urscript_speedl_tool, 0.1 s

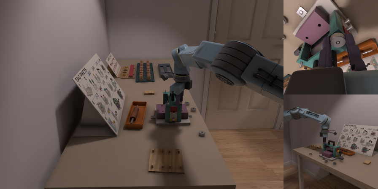R 161 409 851, -1 100 -1, -53 -1 -85, 24. Base. Camera 529, -1 41 91, 100 3 0

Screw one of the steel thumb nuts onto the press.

speedl(in_tool([0.004, -0.003, -0.010, 0.00, -0.01, 0.47]), a=5)
rq_move(254)
set_base([0.000, 0.000, 0.00])
